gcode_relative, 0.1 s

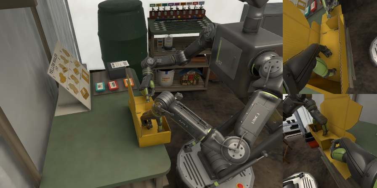R 398 -131 817, -33 58 -74, 78 61 13, 0, tips 26 82 90, 21 112 121, 5 37 69, -9 35 64, -20 35 59. L 458 80 803, -5 18 -98, -45 88 18, 50, tips 15 -15 124, 24 -80 125, 7 -79 125, -10 -40 66, -21 -39 60. Base. Camera 639 728 1504, -15 -79 -59, -98 22 -3

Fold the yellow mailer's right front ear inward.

T1 G91 G1 X2.1 Y6.3 Z3.0 A-2.1 B2.1 C3.1 S0.0
T1 M100 (index) 0.6 1.2 -0.4
T2 G91 G1 X0.0 Y0.0 Z0.0 A0.0 B0.0 C0.0 S57.7
